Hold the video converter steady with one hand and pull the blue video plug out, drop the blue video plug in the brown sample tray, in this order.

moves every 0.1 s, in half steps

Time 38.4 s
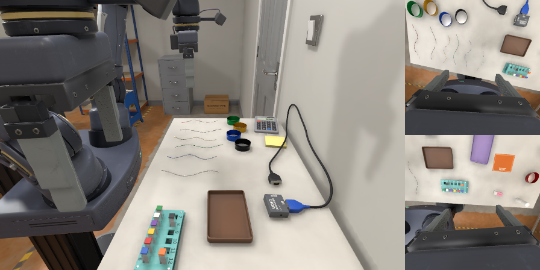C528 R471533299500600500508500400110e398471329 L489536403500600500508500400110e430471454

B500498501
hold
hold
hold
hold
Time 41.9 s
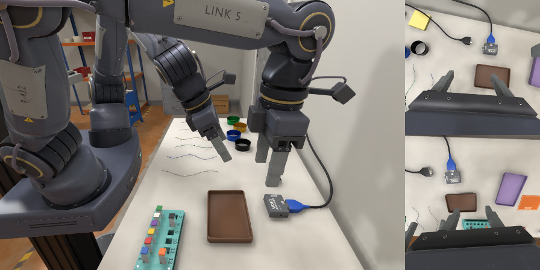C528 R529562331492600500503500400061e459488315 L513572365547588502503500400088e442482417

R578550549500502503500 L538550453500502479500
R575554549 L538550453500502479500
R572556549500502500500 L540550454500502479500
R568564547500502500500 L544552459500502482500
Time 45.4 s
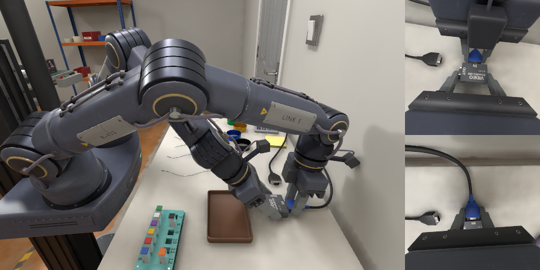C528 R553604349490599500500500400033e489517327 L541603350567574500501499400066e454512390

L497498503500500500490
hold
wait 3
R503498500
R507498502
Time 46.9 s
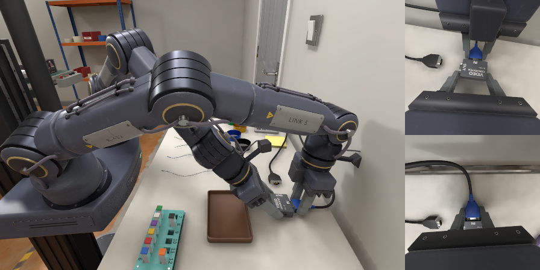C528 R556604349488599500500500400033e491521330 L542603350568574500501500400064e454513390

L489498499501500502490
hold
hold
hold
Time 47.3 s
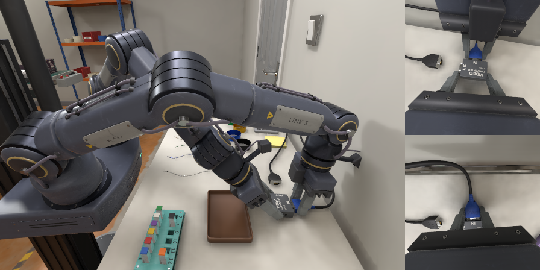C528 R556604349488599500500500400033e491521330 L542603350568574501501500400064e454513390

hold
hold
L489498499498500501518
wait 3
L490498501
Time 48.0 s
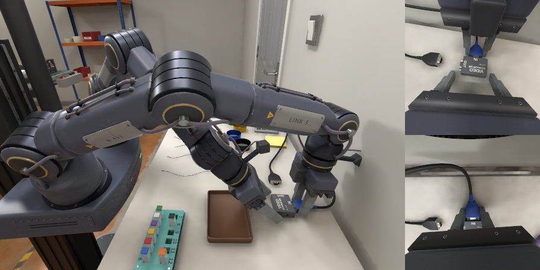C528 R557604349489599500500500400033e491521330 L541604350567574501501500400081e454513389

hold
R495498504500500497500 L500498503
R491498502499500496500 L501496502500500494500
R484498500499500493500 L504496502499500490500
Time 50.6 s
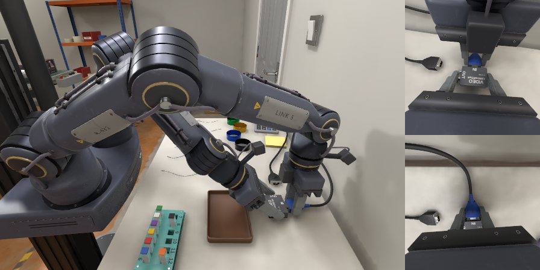C528 R553604349497600499501500400033e487514326 L543603350574567500500500400066e448515384

R511500501
R514500501
R514500501
hold
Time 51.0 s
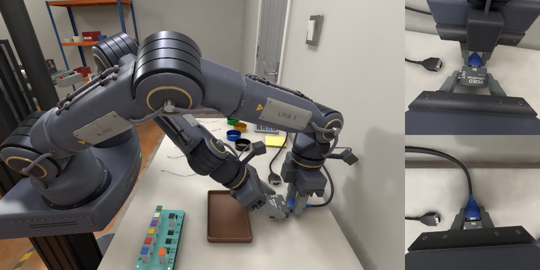C528 R554604349495600499501500400033e488515327 L544603350575566501501500400066e449516384

L490502501498500501500
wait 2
R513498499
R516498500
R516498500
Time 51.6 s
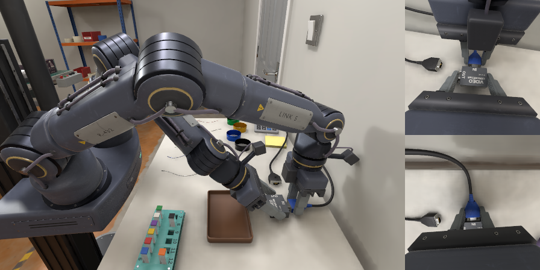C528 R555604349496600500501500400033e488516327 L544603350575566501501500400066e448516384

R511500501
R507498502
R504496502
R501496502
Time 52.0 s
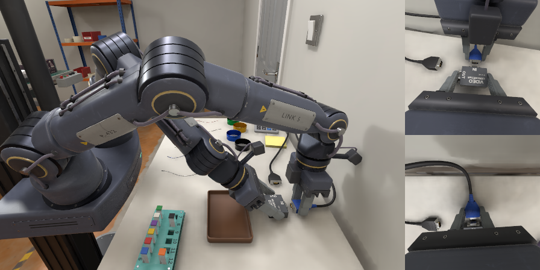C528 R557604349498600499501499400033e489517328 L543603350575566500501500400066e448515384

hold
hold
L497502503498500501522
hold
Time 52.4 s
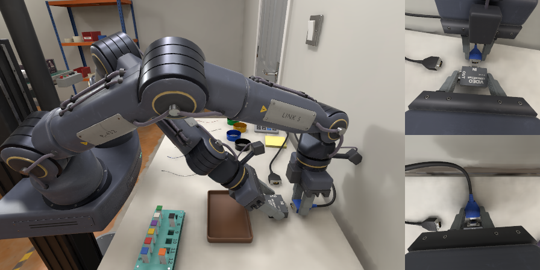C528 R557604349498600499501499400033e489517328 L543603350575566500500500400066e448515384

hold
hold
hold
hold
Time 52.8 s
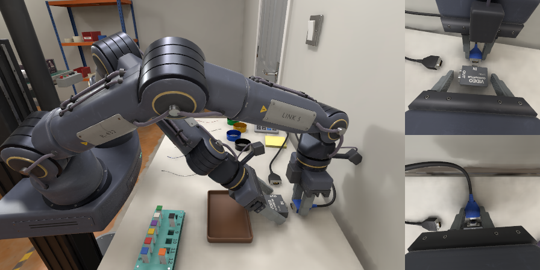C528 R557604349498600499501499400033e489517328 L543604350574567500501500400088e448515384

L494494502
L474474510
L453450520
R497494503 L442438537500500503500
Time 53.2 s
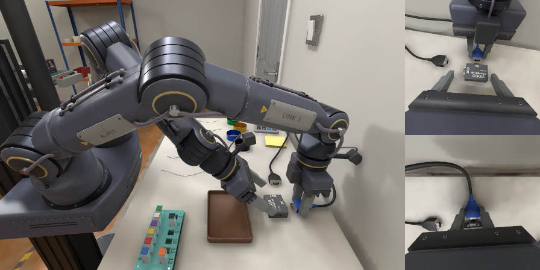C528 R557604349498600499501499400033e489517328 L537597352574567500500499400088e443509384

R498490501 L447446555501498507500
R498486501 L458456564500498518500
R499480498 L466468562501500531500
R497474497 L472474562500500537500
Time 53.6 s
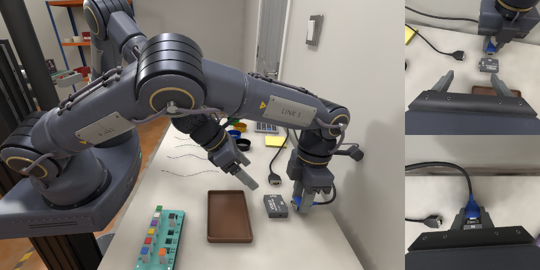C528 R557601349498600499501499400033e488516328 L528589365563578500501500400088e443494398

R495468494 L475474562500500537500
R488464489500504497500 L476474564500500537500
R481462485500508497500 L479474564500500537500
R469466480499512496500e471466473 L483476566499500538500
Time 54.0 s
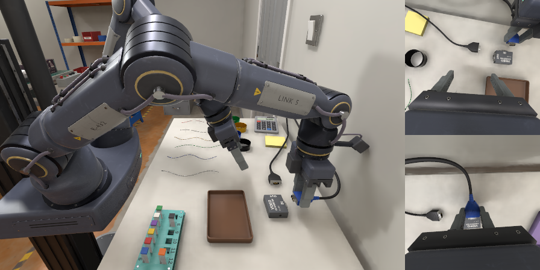C528 R555594346499600499498499400033e485510326 L524583377541591500501500400088e452486420

R455470476499514496500e461456468 L484474567499500538500
R441476475498516494500 L487472567499500538500
R429480474499518493500 L490470562499500535500
R420486472499520493500 L497474551499500530500
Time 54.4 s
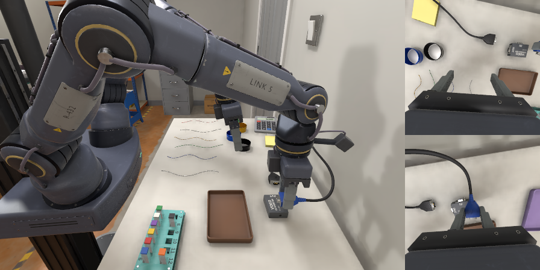C528 R542590340504600498485499401033e474499319 L522578391516599500501500400088e458486436

R411490472499522493500 L498480534500500521500
R402494474499522493500 L497488518499500511500
R394500476499524493500
R392512486498526491500
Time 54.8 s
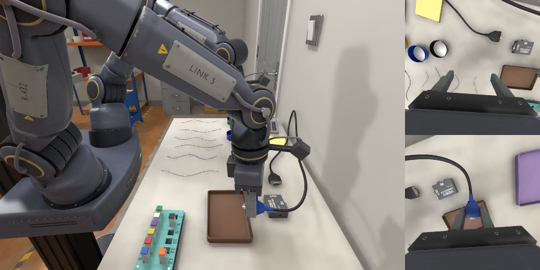C528 R524589335509600496471499404033e457486316 L522576394509600499501499400088e460487440

R402526501499524493500
R434538513499514496500
R470540518
R491528514
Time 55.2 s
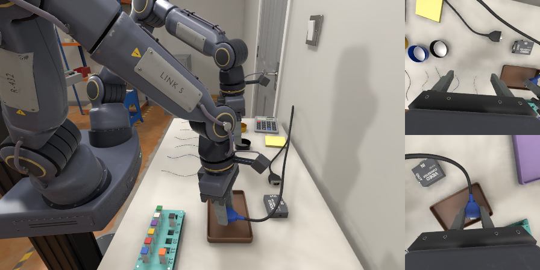C528 R510597337512599494460500408033e452483317 L522576394509600500501499400088e460487439

hold
hold
R498498501
hold
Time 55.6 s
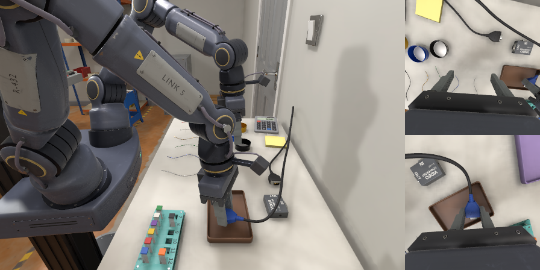C528 R510598337512599494461500408033e453483318 L522576394509600500501499400088e460487439

hold
hold
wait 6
R497516503500502500500e514512495
R498532504500502500521
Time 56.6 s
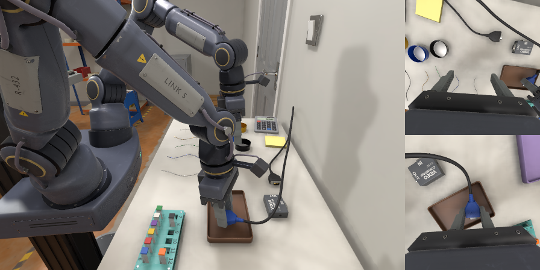C528 R510600337512599494460499408033e454484317 L522576394509600500501499400088e460487439

R497526503
R497508503
R497498503502500499500
hold
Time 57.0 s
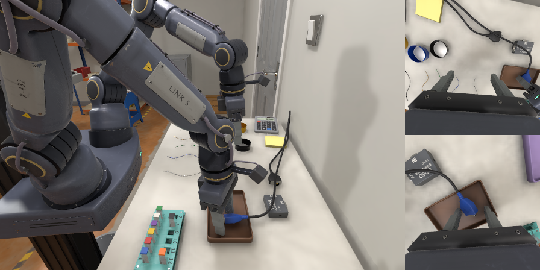C528 R510603337512599495460500408054e457485317 L522576394509600500501499400088e460487439

hold
R498494501
R498472501
R498446501
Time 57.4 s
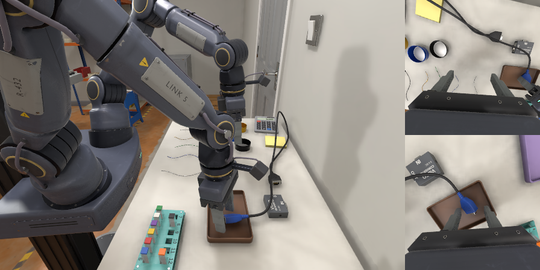C528 R510601337512599495460500408054e455484317 L522576394509600500501499400088e460487439

R494422502
R493406504
R491408505
R490428506
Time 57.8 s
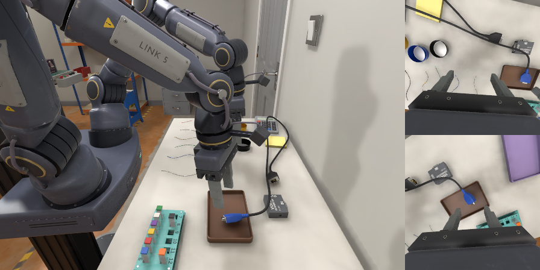C528 R509581338512599495460500408054e443479317 L522576394509600500501499400088e460487439

R493458504
hold
hold
hold
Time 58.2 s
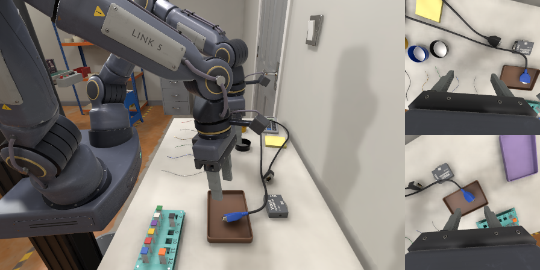C528 R508578338512599495460500408054e439477317 L522576394509600500501499400088e460487439

hold
hold
hold
hold
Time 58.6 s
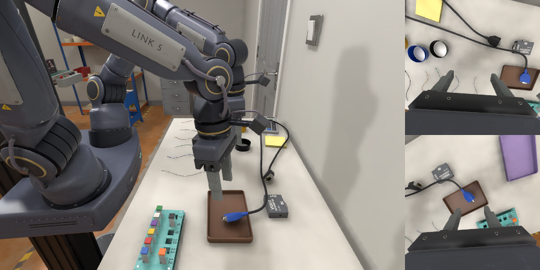C528 R508578338512599495460500408054e440477317 L522576394509600500501499400088e460487439

hold
hold
hold
hold
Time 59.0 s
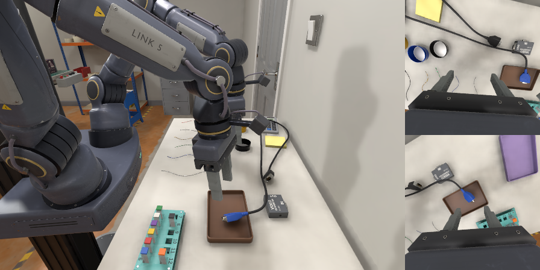C528 R508578338512599495460500408054e440477317 L522576394509600500501499400088e460487439

done
